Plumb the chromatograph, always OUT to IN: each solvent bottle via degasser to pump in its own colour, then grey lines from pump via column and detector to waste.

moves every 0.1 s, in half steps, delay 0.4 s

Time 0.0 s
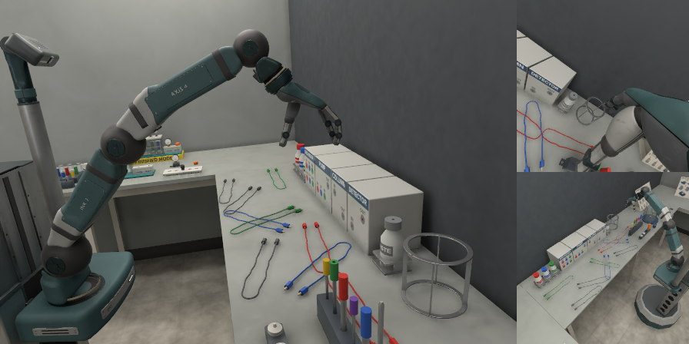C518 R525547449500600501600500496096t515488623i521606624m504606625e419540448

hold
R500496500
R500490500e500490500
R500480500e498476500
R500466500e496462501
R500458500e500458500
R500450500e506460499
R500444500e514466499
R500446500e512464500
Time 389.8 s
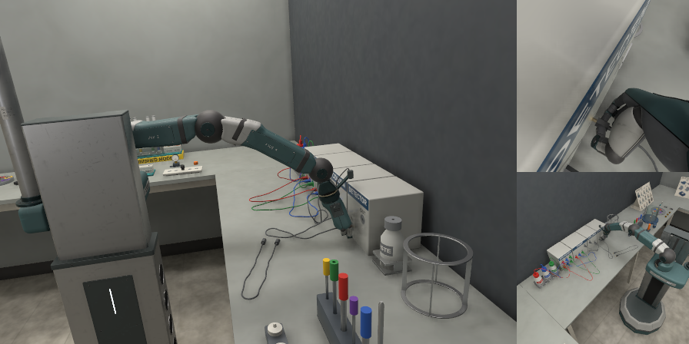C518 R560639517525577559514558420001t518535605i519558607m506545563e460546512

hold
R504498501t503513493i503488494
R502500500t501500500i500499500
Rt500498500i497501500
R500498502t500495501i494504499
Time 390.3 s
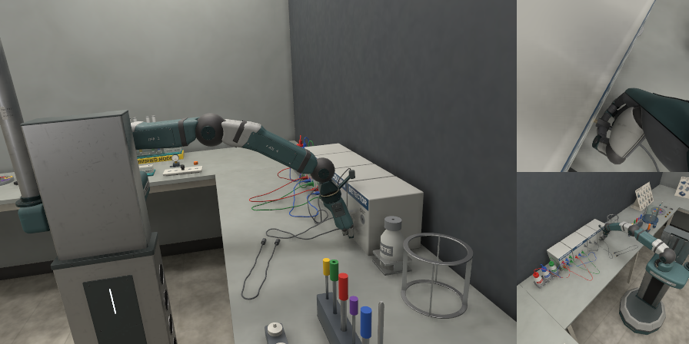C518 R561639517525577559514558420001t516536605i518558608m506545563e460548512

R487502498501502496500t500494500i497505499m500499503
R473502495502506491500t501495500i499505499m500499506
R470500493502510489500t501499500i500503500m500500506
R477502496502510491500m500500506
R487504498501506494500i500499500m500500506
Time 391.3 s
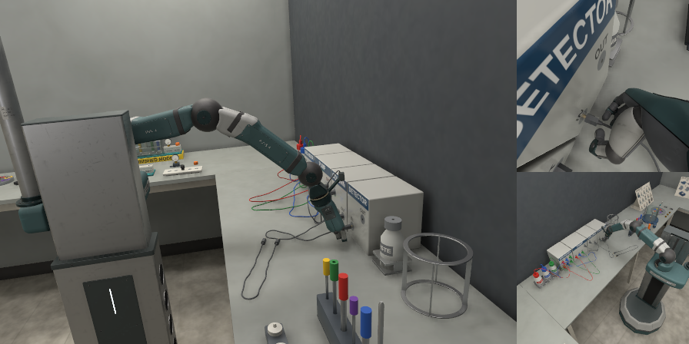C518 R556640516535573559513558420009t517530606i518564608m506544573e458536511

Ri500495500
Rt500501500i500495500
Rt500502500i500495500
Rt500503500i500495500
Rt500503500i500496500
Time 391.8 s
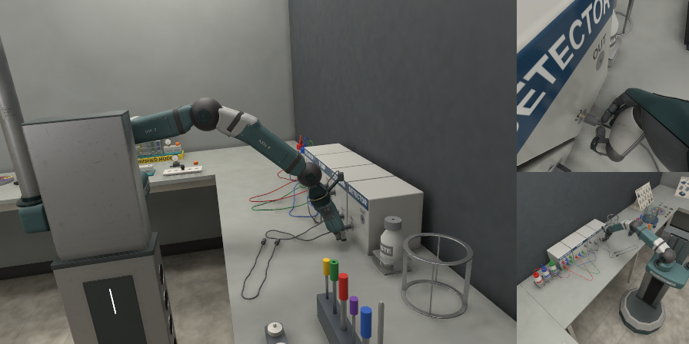C518 R556640516535573559513558420002t517534606i518559608m506544574e458536511

Rt500501500i500500499
Rt501504498i501495497m500500499
Rt501508495i502491494m500500497
Rt501509495i502489494
Rt501509495m500500497
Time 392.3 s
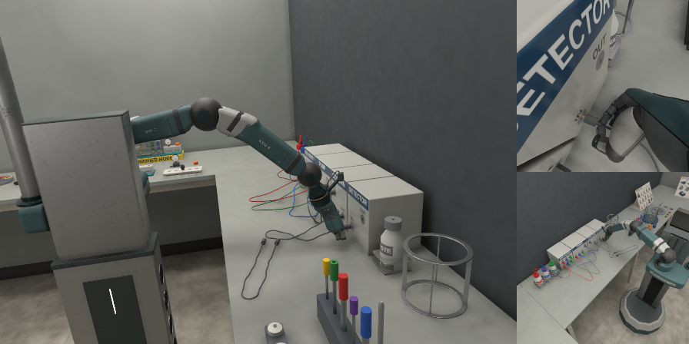C518 R556640515535573559513558420000t517536607i519554609m506544574e458536511

Rm500500497
Rt501511494i501489493m500500497
Rt501513493i501487492m500500497
Rt502514492i502486491m500500497
Rt502516490i503485489m500500497
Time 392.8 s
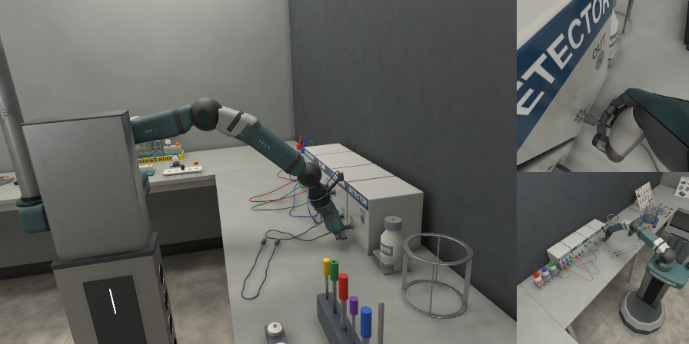C518 R556640515535573559513558420000t518538606i520552608m507544570e458536511

R505498503m500500497
R507498507
R512498508t501514492i503487492m500501498
R516498507
R520496506
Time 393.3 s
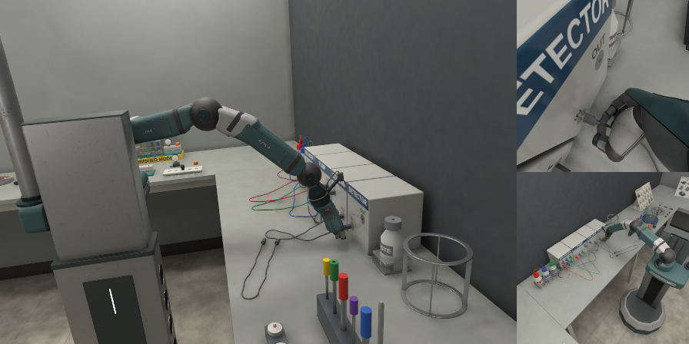C518 R556640515535573559513558420000t519540605i520550606m507544565e458536511

R524496508
R526496509t501515491i503486491
R526496507500498498500
hold
hold
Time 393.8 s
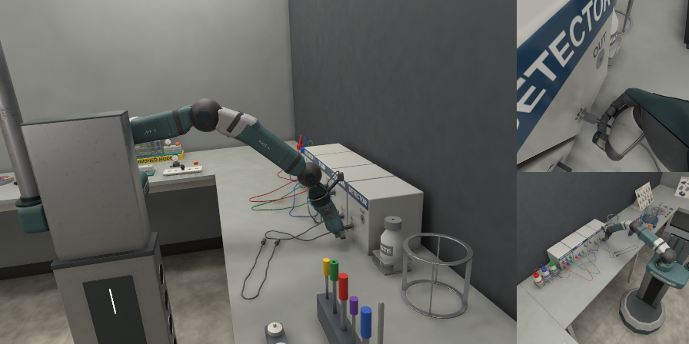C518 R557640516535573559513559420000t519540605i520550606m507545563e458537512

R511498504
R498500500
R494502501
hold
Rt500512493i502489493
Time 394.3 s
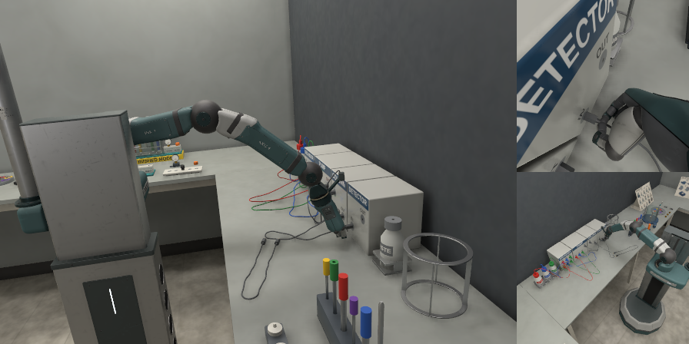C518 R557640516535573559513559420000t519540605i520550606m507545563e458537512

Ri502488493
R500500500500500500500t501514492i503487492
Ri503487491
hold
hold
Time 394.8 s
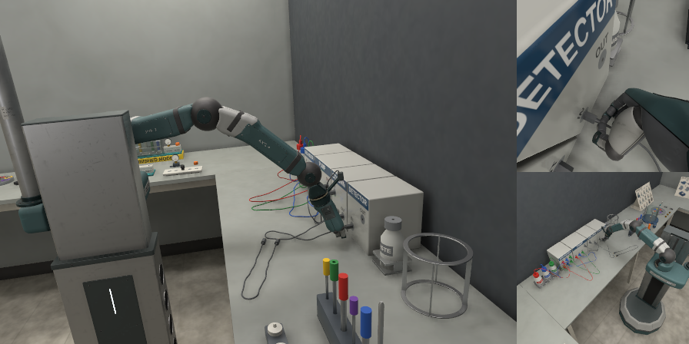C518 R556640517535573559514558420000t519540605i520549606m507545563e458536512

Ri503487491
Rt500510494i502492494m500500502
Rt499500499i500504499m500500504
Rt498490500i498514501m500499509
Rt498487502i498516502m500499505
Rt498487502i498514501
Rt500495500i499505500m499500504
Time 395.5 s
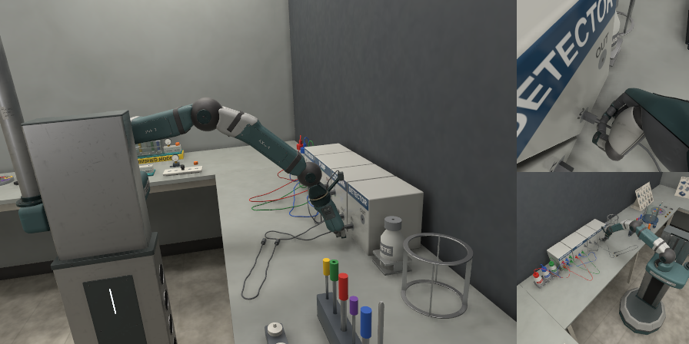C518 R556640516535573559514558420000t519540605i520550606m507545565e458536512

hold
R500498500t500501500
R491490494t500501500i500499500m500500501
R481480483500502502500
R472472479500504502500
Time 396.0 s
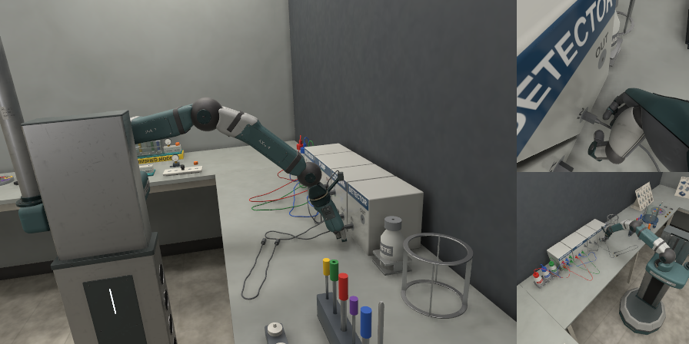C518 R556640516535573559514558420013t517527606i517567608m506543573e458536512

R466470480500504500500
R454466484
R442462486500502500500
R446466492
R460476493500502502500
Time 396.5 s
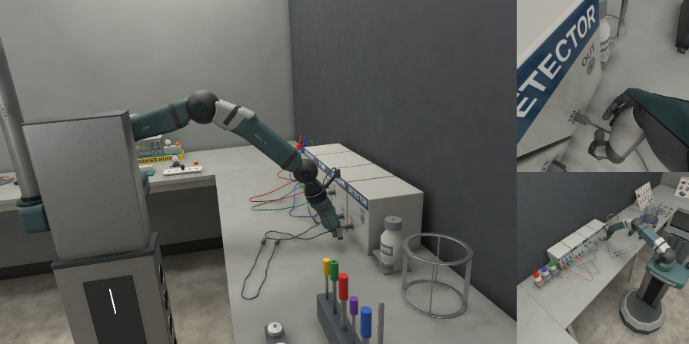C518 R551635513536573558512558420012t517528606i517566608m506543574e455527510

R479488496
hold
hold
R500500502
hold
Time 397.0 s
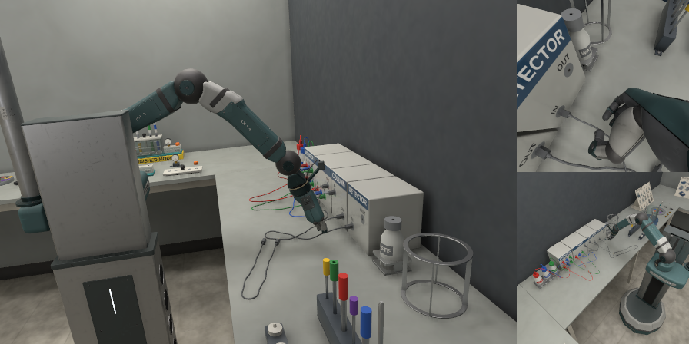C518 R540628510537573557510558419012t517528606i517566608m506543574e450514509

hold
R519510503t500501500i500498500
R540522507t500506498i501494498m500500498
R557534510500498500500t500503499i500497499m500501500
R563538512t501507497i501493497m500500498
R554534514500498498500t500498501i500502501m500500502
R539528515500498498500
